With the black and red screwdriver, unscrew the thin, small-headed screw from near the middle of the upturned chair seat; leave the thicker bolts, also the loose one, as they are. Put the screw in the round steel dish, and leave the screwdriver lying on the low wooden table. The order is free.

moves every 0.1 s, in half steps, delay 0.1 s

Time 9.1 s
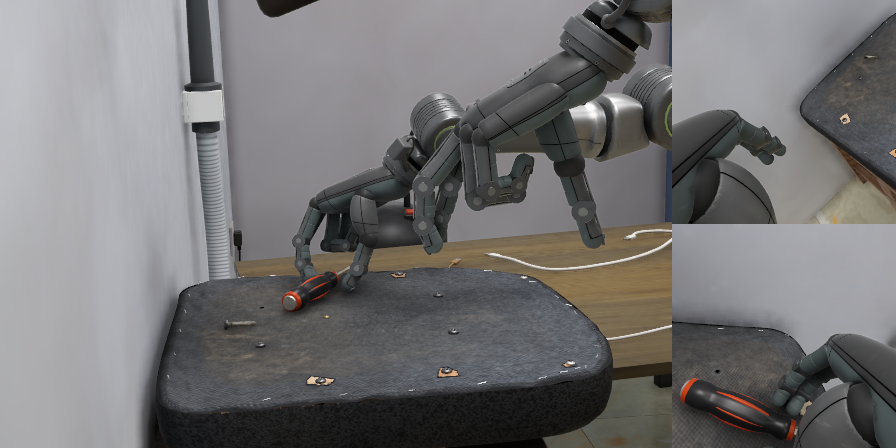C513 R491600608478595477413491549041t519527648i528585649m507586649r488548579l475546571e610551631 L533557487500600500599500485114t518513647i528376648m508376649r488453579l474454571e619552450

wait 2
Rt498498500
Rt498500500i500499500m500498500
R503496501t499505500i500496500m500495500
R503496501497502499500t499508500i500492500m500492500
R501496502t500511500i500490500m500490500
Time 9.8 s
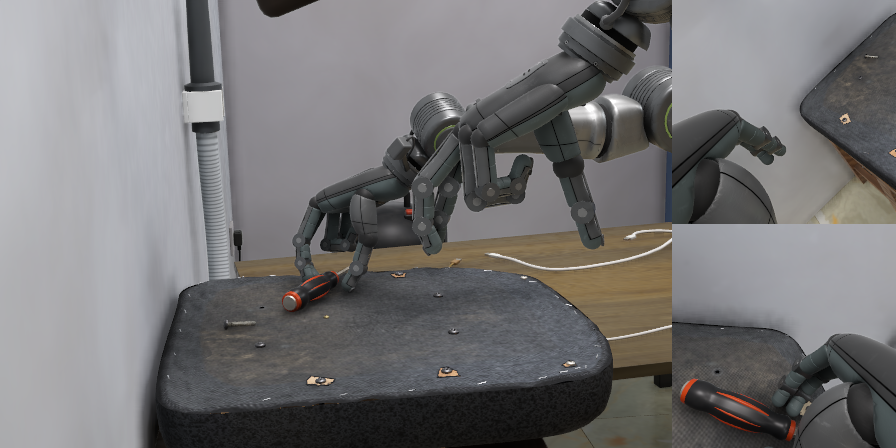C513 R491599608478595477413491549039t518527648i528584649m507584649r488548579l475546571e610551631 L533557487500600500599500485114t518513647i528376648m508376649r488453579l474454571e619552450

Rt500512500i500489500m500489500
R503494501t500510500i500489500m500489500
Rt500506498i500498499m500497498r500500499l500500499
Rt501515494i499495497m500494496r500500497l500500497
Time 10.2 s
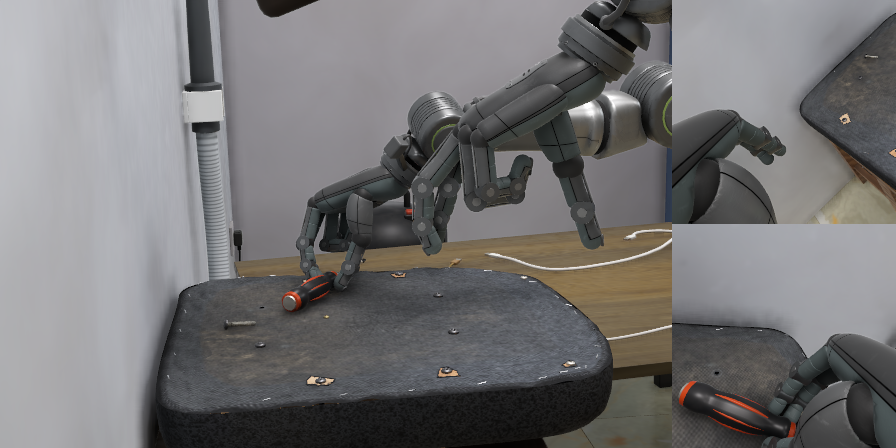C513 R490599608478595477413492549019t518537649i528573650m507574650r488548579l475546571e609549631 L533557487500600500599500485114t518513647i528376648m508376649r488453579l474454571e619552450

Rt502524490i498493496m499492494r500500496l501500497
Ri498491496m499490495l501501497
Rt502522492i498488496m499488495r500500497l501501497
R505496502t502520493i498487496m500487495r500500497l501501497
